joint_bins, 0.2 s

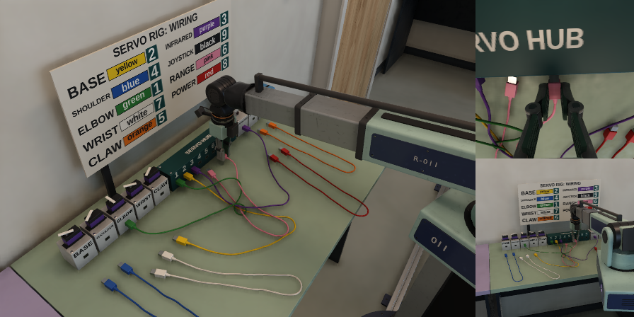R joints 74 83 137 136 0 -82 -2, 254 -698 839, 0 0 -100, -95 -32 0, 15. Torso joints 672. Base. Camera 752 72 1608, -44 -62 -65, -82 58 1

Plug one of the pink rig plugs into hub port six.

128 128 130 130 128 128 128 0 128 128 128 128
